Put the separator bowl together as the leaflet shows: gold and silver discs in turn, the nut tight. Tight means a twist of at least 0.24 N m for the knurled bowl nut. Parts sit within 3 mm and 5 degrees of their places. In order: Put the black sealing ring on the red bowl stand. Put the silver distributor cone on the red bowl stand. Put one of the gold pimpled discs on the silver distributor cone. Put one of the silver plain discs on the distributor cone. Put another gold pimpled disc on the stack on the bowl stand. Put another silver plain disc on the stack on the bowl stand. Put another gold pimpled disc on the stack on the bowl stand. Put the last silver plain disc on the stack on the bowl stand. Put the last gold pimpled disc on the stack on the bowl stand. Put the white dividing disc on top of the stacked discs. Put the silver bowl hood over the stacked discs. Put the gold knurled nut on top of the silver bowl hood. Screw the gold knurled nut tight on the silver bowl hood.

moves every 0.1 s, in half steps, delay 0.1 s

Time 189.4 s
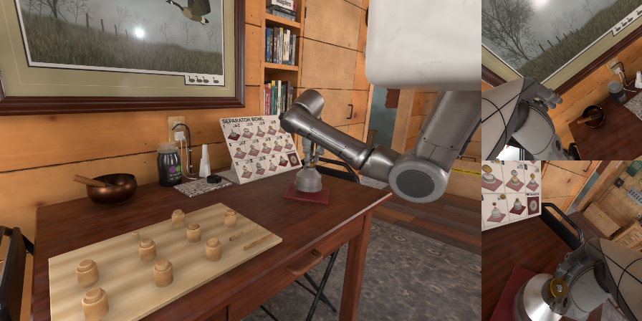C515 R563555459499600501573500569025t515528634i527570636m507569635r488546560e595541377 L428436391500600500562500422104t509510633i525388635m507387635r489387631e414435302

Rt501522493
Rt500521494
Rt500521494
Rt500516496i498489497m500493498
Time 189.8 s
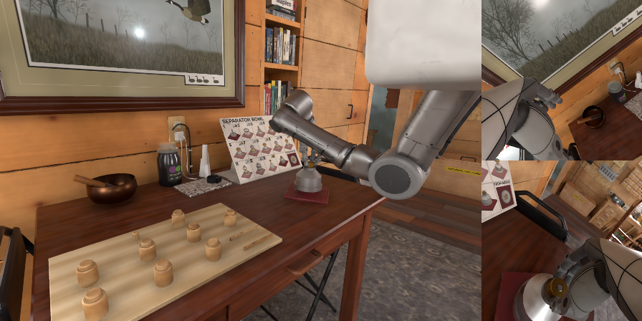C515 R563555458500600500580500559025t515529634i527571636m507570635r488546560e590540378 L428436391500600500562500422104t509510633i525388635m507387635r489387631e414435301

R500502496500504500500t500506499i499496499m500498499e483498501
R500502496500508500500t500499500i500501500m500501500e473498497
R499502494500508500500e474496500
R500502496498498499500t500499500e487498501
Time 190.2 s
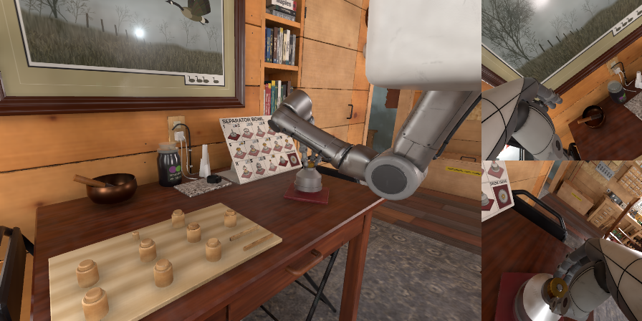C515 R563555458500600500583500556029t515528634i527573636m507572635r488546560e587540376 L428436391500600500562500422104t509510633i525388635m507387635r489387631e414435301

R501502498498462499500t500499500i499500500m500500499e532506494
R503502499500420500500t500497500i500502500m500502500
R503502499502396501500t499495500i499507499m500506500r500499503
R504500498502392501500i499506499m500507500r500499506e625502494
